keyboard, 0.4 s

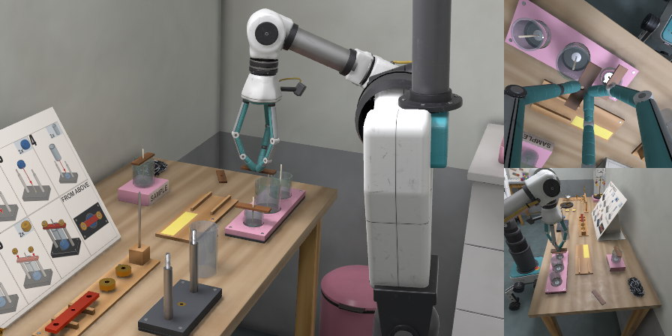R 29 626 1640, -3 100 -4, -35 -5 -93, 7, tips 0 -18 199, 4 4 199, -5 4 199. Base. Camera 755, 1 36 93, 100 -3 0

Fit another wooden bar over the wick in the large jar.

> d9 f2 w7 x1
